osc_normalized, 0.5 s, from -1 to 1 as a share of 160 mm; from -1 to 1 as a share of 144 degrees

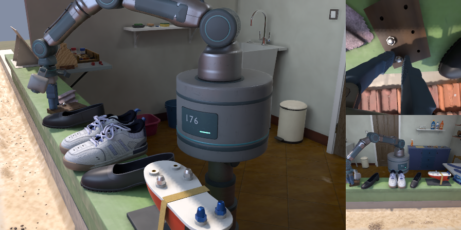R 279 -668 34, -1 1 -100, 69 73 0, 23. Base. Camera 1060 598 470, -74 -59 -33, -62 79 -1

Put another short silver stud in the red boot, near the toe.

[-0.005, -0.006, -0.022, 0.000, 0.000, 0.000, 0.78, 0.000, 0.000, 0.000]
